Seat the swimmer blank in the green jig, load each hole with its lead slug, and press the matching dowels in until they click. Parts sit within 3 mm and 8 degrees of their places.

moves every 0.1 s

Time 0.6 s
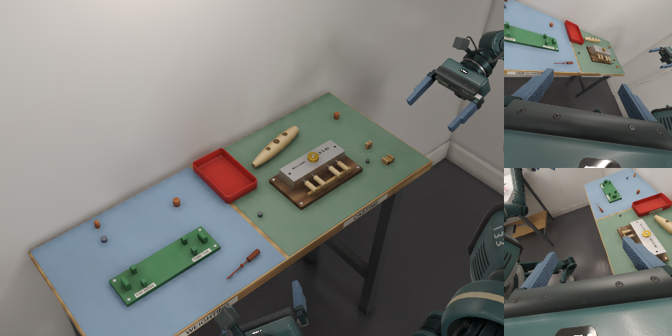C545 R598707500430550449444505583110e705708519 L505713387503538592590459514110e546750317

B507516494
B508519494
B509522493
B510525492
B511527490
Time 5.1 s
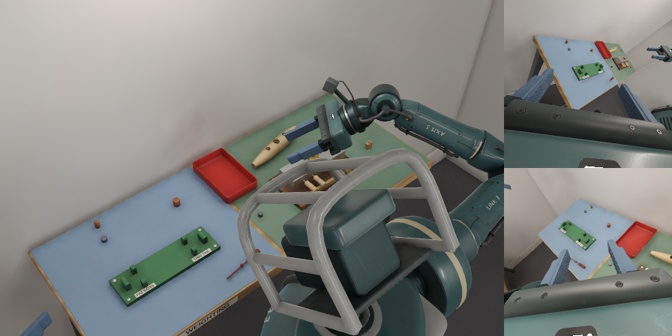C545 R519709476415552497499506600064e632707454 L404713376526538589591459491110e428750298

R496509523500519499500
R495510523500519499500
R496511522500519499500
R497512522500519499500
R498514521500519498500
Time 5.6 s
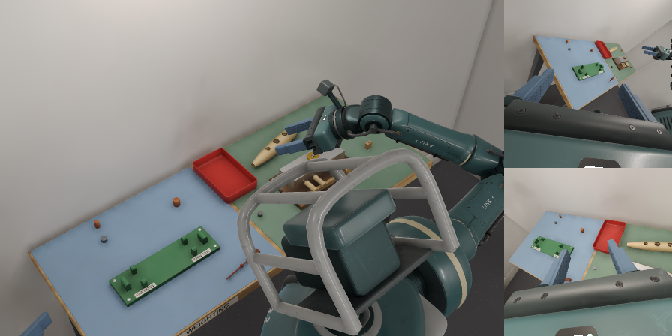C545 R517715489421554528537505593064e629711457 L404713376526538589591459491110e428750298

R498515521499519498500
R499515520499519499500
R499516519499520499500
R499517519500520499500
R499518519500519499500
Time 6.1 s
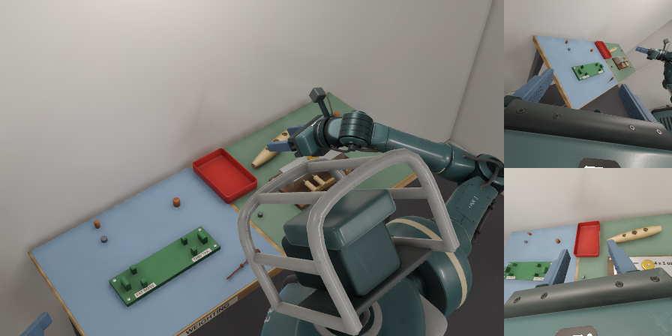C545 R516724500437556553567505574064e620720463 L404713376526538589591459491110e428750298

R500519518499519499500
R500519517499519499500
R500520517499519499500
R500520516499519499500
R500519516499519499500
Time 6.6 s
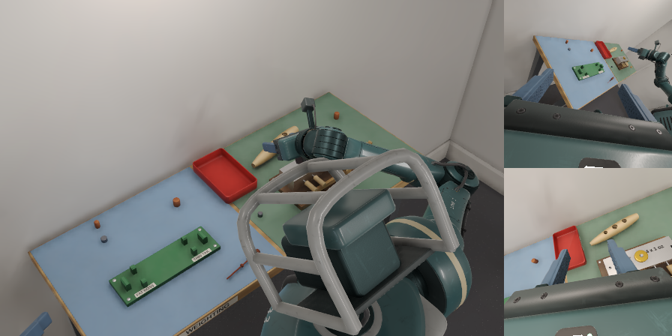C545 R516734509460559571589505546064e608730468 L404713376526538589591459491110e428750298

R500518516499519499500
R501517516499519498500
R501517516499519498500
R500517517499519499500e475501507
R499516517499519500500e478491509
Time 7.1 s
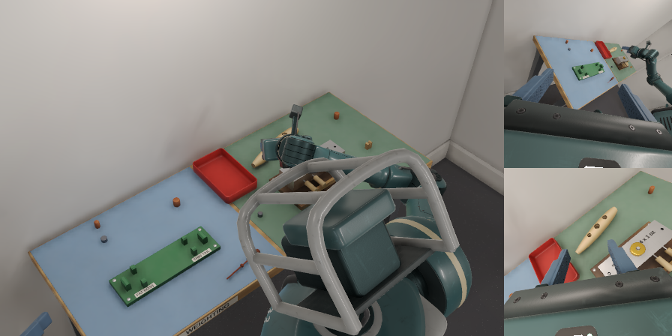C545 R517744518488561579599503512064e593736472 L404713376526538589591459491110e428750298

R500514517499519499500e478488509
R500513516498519499500e476489508
R499512517498518500500e475488507
R499511517498518500500e474485507
R499510517499518499500e473485506
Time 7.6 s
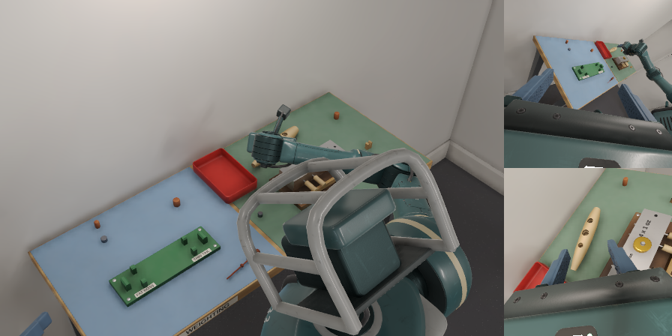C545 R516750526514562577598502480064e580729476 L404713376526538589591459491110e428750298

R499508518499518499500e472486504
R498507519498519500500e469483503
R498505519498519500500e468483501
R498504520499517500500e467486499
R498505519499515500500e468487497
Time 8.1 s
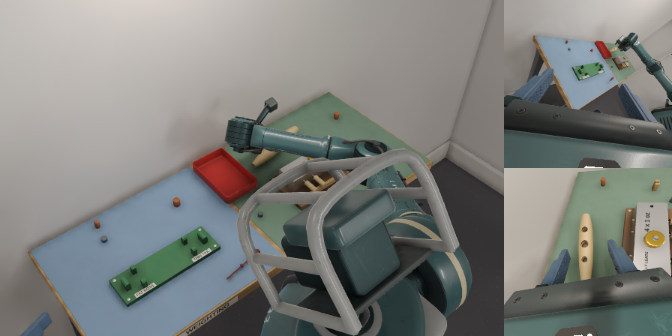C545 R516754536540564566585500448064e564721477 L404713376526538589591459491110e428750298

R501509516499511500500e476490497
R503511512500507500500e487495497
R503508507e495498499
hold
hold
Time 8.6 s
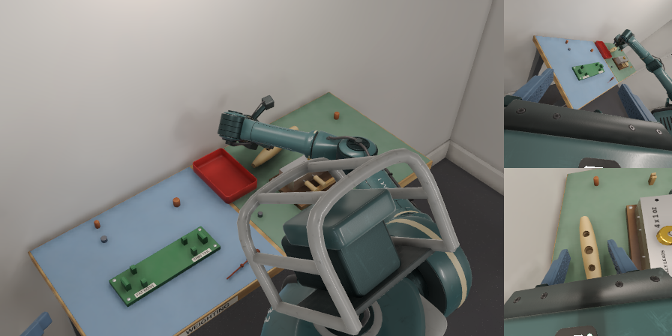C545 R517758543549564559577500436064e556718476 L404713376526538589591459491110e428750298

hold
R503508504499500500490
R505515509e500500499
R506520511e498501499
R506520510
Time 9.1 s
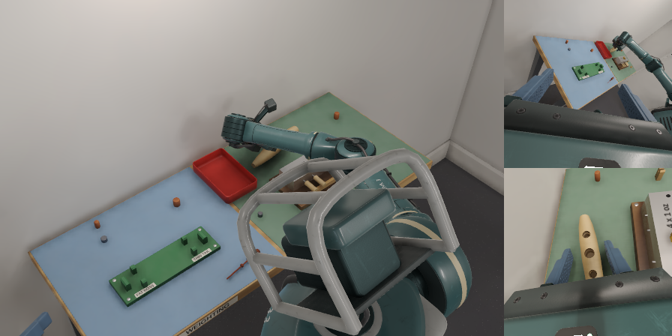C545 R519764546550564558577499436054e556718476 L404713376526538589591459491110e428750298

R506519508
R505516506
R503511504
R502507502
R501503501
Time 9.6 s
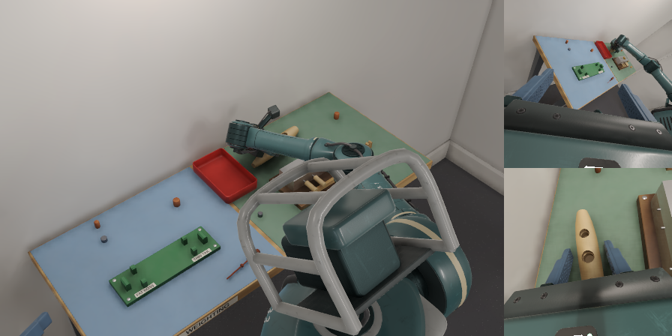C545 R521770549549564558577499436054e555722476 L404713376526538589591459491110e428750298

hold
hold
R500500500500500500460
R500500500500500500460
R500500500500500500460
R500500500500500500460
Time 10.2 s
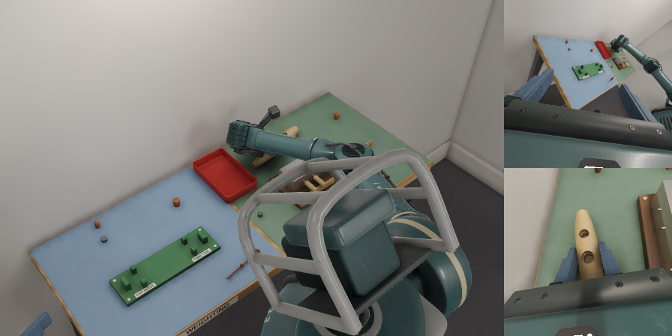C545 R521770549549564559577499436036e555722476 L404713376526538589591459491110e428750298

hold
hold
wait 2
R500490500
R499480499500499500500
R495472495500494500500
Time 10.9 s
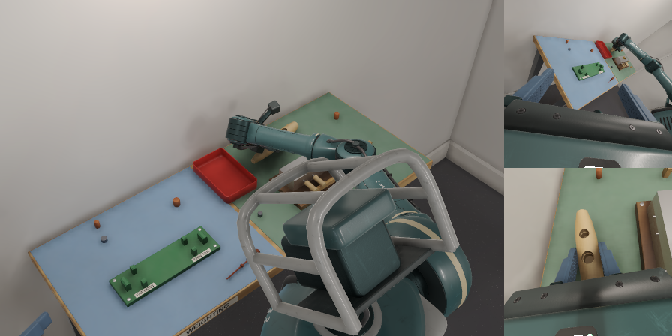C545 R521766549549564559577499436035e556720476 L404713376526538589591459491110e428750298

R491471490500488500500
R487479485501484500500
R485489482500482500500
R483496481500482500500
R483496481500482500500
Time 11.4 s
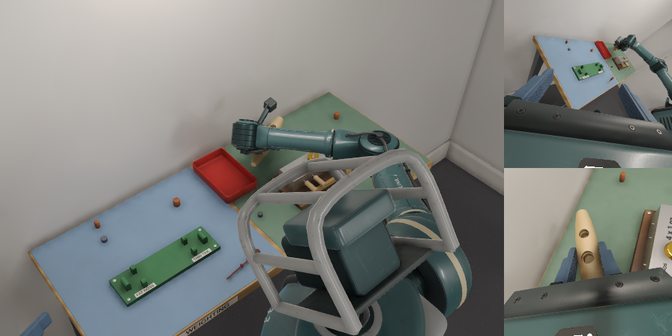C545 R514757541530564570592500461035e568716479 L404713376526538589591459491110e428750298

R482497480500481500500
R482498480500481500500
R482499479500482500500
R482499479500482500500
R482498479500481500500
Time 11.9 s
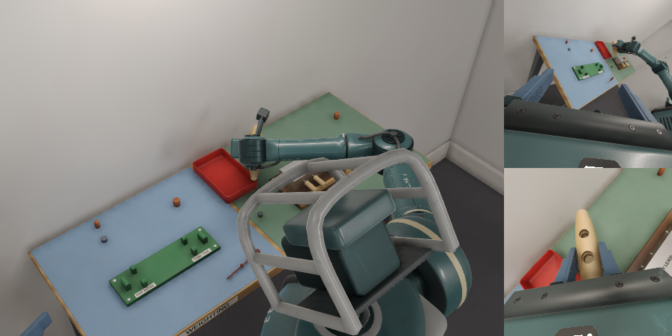C545 R503756529502564577600499498035e575715479 L404713376526538589591459491110e428750298

R483498479500481500500
R482499478500482500500
R482500478500482500500e508496500
R482500478500481500500
R483499478500481500500
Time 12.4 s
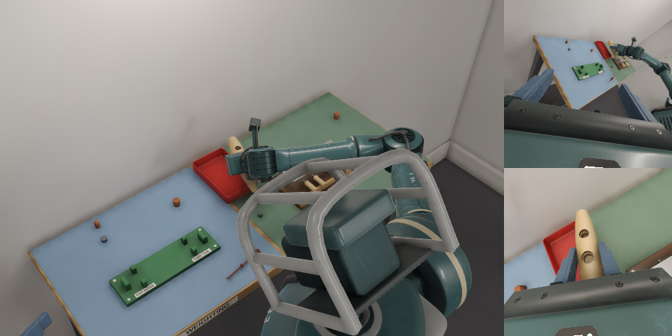C545 R493756517475564573594499533035e581714479 L404713376526538589591459491110e428750298

R482499477500481500500
R482499477500482500500
R483500477500482500500
R483500476500481500500
R483500476500481500500
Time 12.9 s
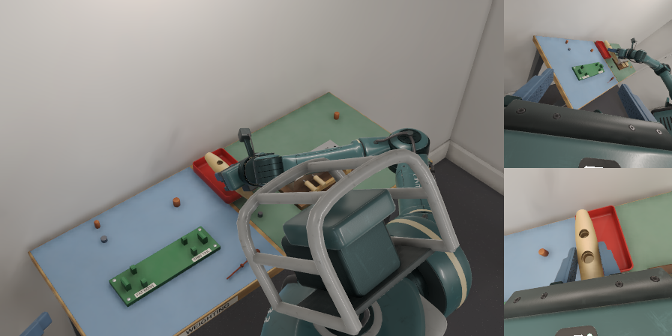C545 R483756504452564560578499563035e584714479 L404713376526538589591459491110e428750298

R483499476500481500500e503496500
R483500476500481500500e501496500
R483499475500481500500e500498500
R484501475499481500500e499499500
R484500475499482500500e497498500
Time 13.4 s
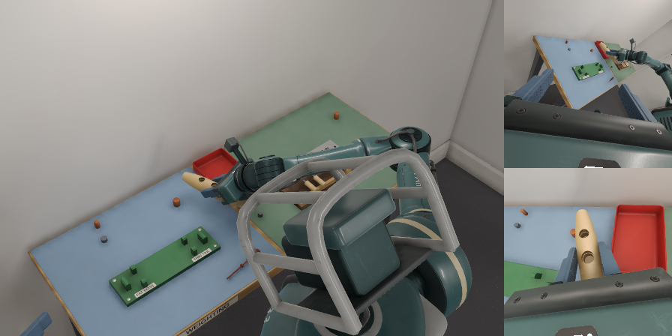C545 R474756491435565539551499586035e584713479 L404713376526538589591459491110e428750298

R484500475500482500500e497495501
R484500475500481500500
R484500475500481500500
R484498475500481501500
R485500474500481500500
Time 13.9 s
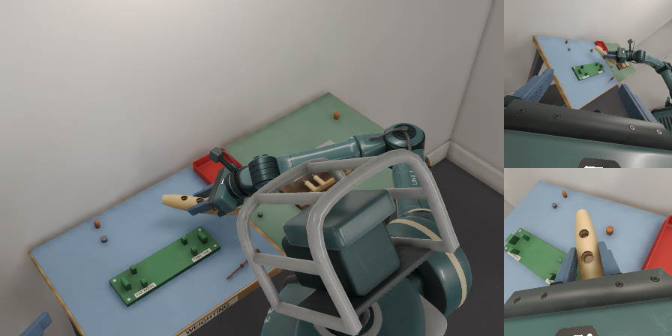C545 R466756479426565517522500598035e581711479 L404713376526538589591459491110e428750298

R486500475500481500500
R486500475500482500500
R486500475500482500500
R486500474500481500500
R486500474500481500500
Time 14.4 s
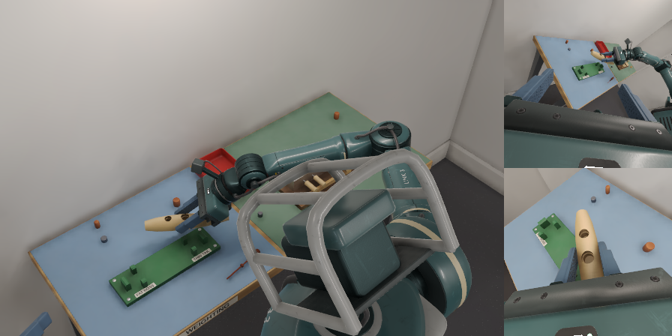C545 R457756464425565488484500599035e574710479 L404713376526538589591459491110e428750298

R487501475500481500500
R487501475500481500500
R488501475500481500500
R488501476501481501500
R488502477501482501500
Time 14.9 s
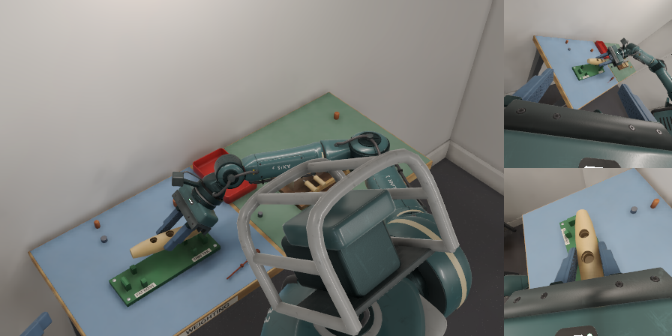C545 R451757452432565465454500589035e563716478 L404713376526538589591459491110e428750298

R489503479500484500500
R493505485500489500500
R496508490500493500500
R498506495500496500500
hold
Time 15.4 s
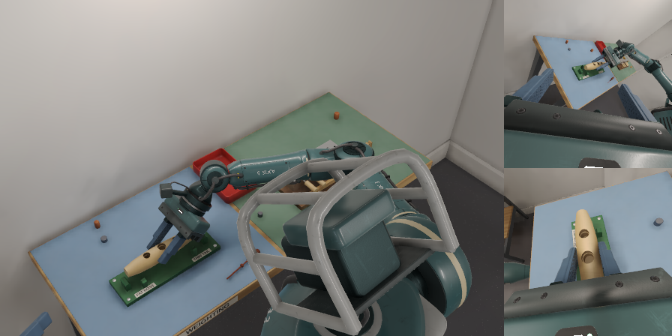C545 R447760445440565453438500578035e555721476 L404713376526538589591459491110e428750298

hold
hold
R500501500
R500504501
R500506501
R500506501
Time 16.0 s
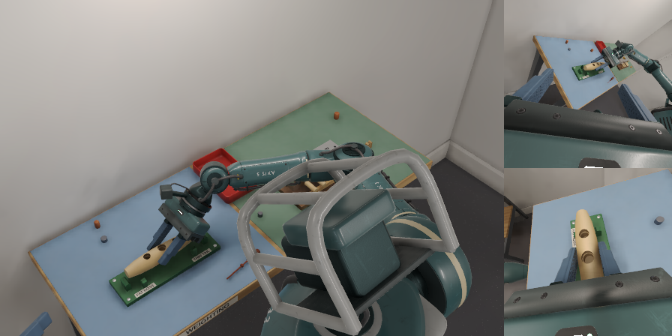C545 R447761445440565453438500578035e555721476 L404713376526538589591459491110e428750298

R500506501
R500506501
R500506501
R500505500
R500505500501500499500e498497500
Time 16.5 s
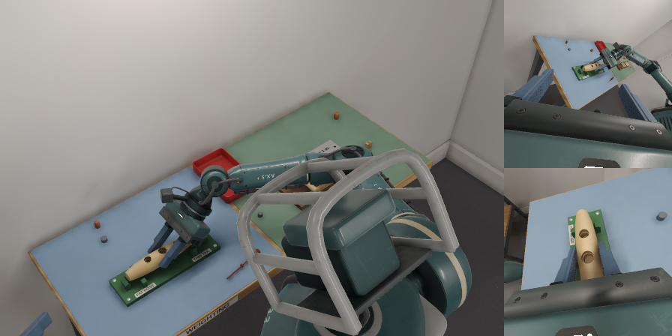C545 R447765446440565453438500578035e555723475 L404713376526538589591459491110e428750298

R500506500
R500505500
R500506500
R500505500
R500506500
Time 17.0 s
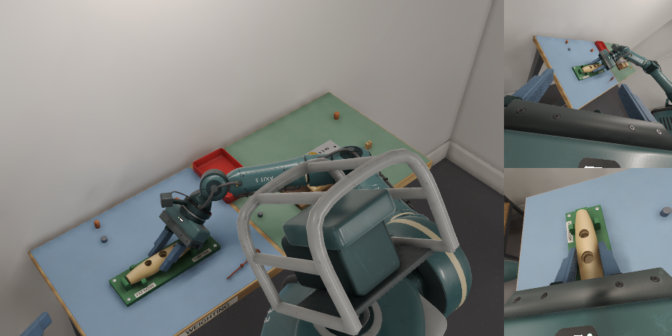C545 R447767446441566453438500578035e554723475 L404713376526538589591459491110e428750298

R500506500
R500504500
R500500500
hold
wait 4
R500500500500500500515
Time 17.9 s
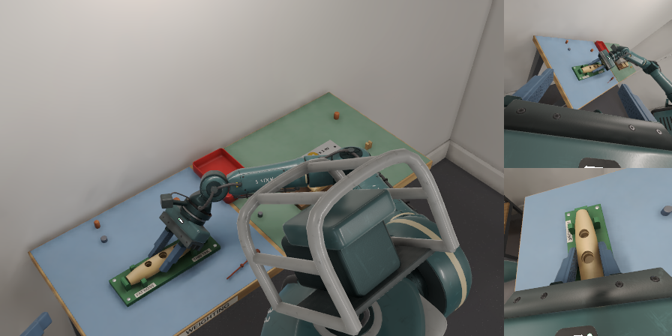C545 R447768445441566453438500578035e554724475 L404713376526538589591459491110e428750298

R500500501
hold
hold
hold
R500494500
R500486500500501500490
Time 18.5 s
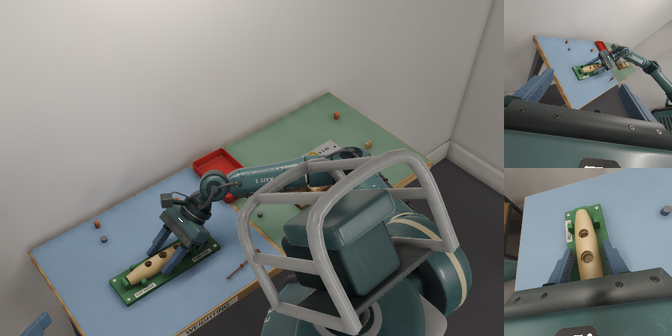C545 R447767446441566453438500578050e554724475 L404713376526538589591459491110e428750298

R495479506499504501500
R487476515499508502500
R479482523498512503500
R474490529498515503500
R472498532498516503500
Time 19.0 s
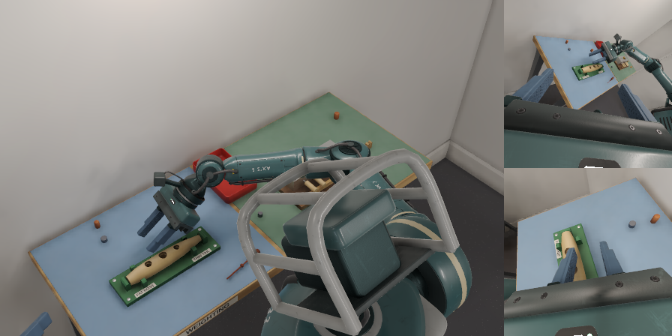C545 R439758455431562463452500588040e552719475 L404713376526538589591459491110e428750298

R472501532498516504500
R474505530499516504500
R475507527499515503500
R478509518499510502500
R482510508500505501500
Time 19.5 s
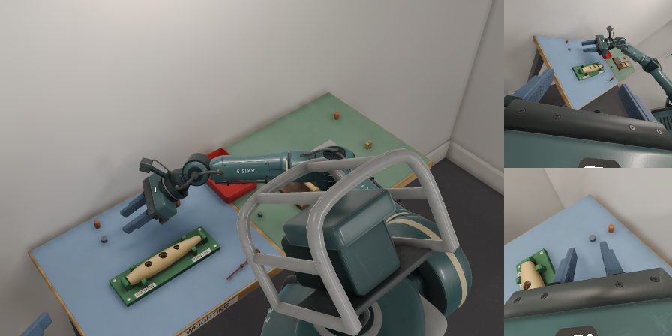C545 R426760469421557480476500597040e544721472 L404713376526538589591459491110e428750298

R489507502500502501500
R496503500
hold
hold
R493505498501500500488
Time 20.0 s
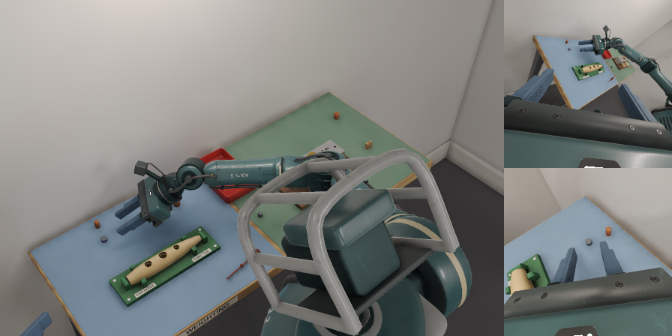C545 R423762470420557482478500597040e541723470 L404713376526538589591459491110e428750298

R486510496
R482514494
R482513495
R484512496
R487510497
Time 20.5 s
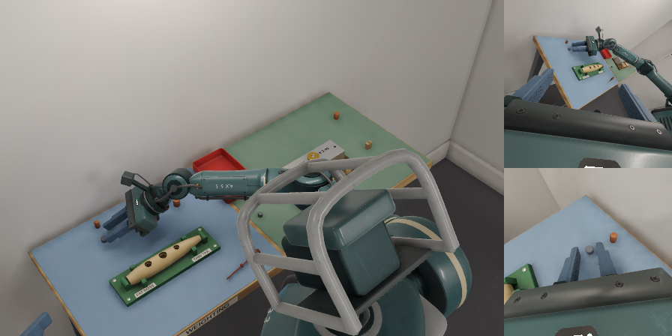C545 R415768468420557482478500597028e532727464 L404713376526538589591459491110e428750298

R491507498
R494505499
hold
hold
hold
R500500500500500500472
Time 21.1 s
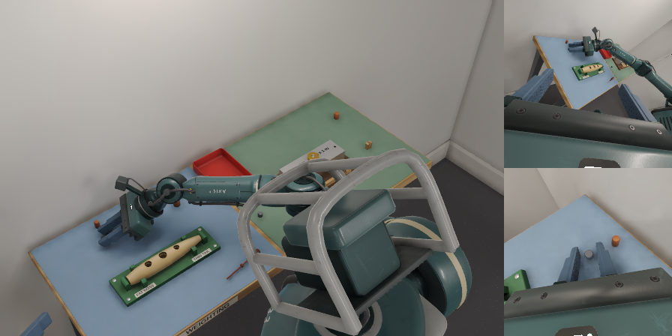C545 R412771467420557482478499597028e528728461 L404713376526538589591459491110e428750298

hold
hold
hold
hold
hold
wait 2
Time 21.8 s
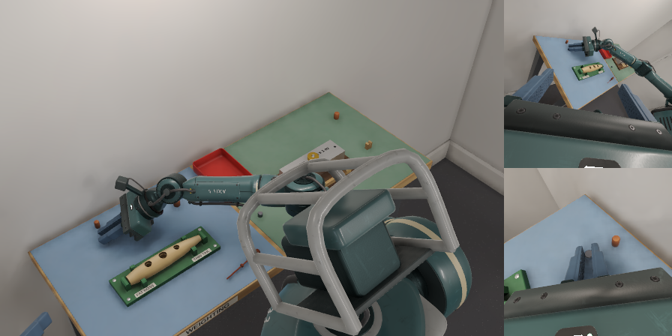C545 R412771467420557482478499597013e528728461 L404713376526538589591459491110e428750298

R500491500
R502481499
R513473493500496500500
R526472487500491500500
R537475482500488500500
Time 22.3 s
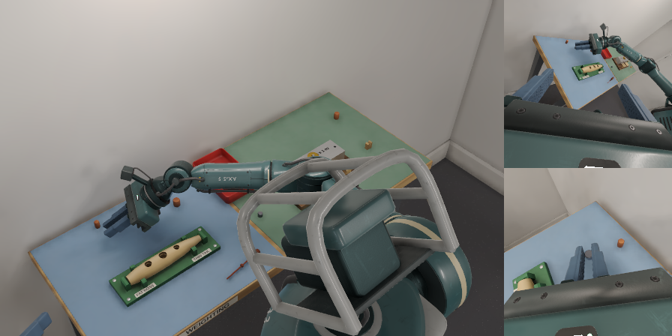C545 R417761464421557477472499596013e535723467 L404713376526538589591459491110e428750298

R543480478499486500500
R547488475499485500500e539495519
R549493475500485500500e538500515
R545497477500486500500e536502511
R541500479500488500500e529505507
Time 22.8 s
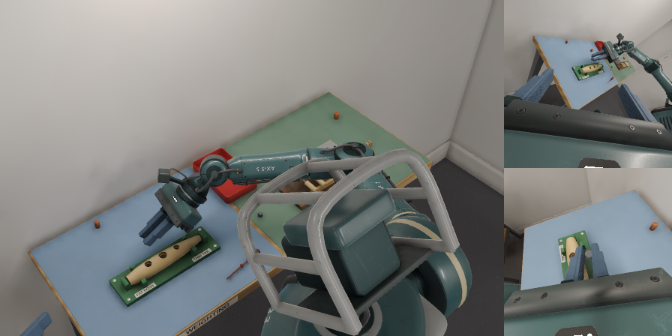C545 R443755451430557457448499585013e555721476 L405713376526538589591459491110e428750298

R529506485499491500500e522506504
R517509491500495500500e511508501
R507507496500497500500e504505500
Re501501500
hold
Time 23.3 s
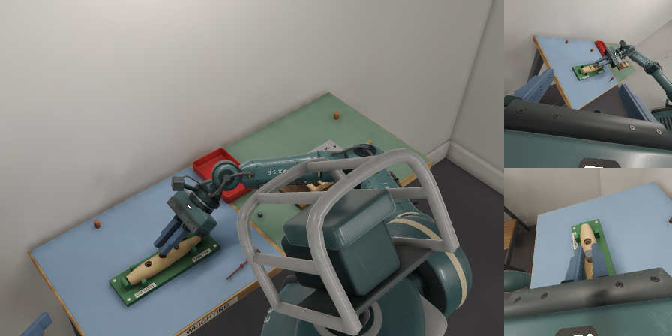C545 R449757447433556452442500581013e561723477 L404713376526538589591459491110e428750298

hold
R499502500
R499504500
R500505501
R500504501
R500504500
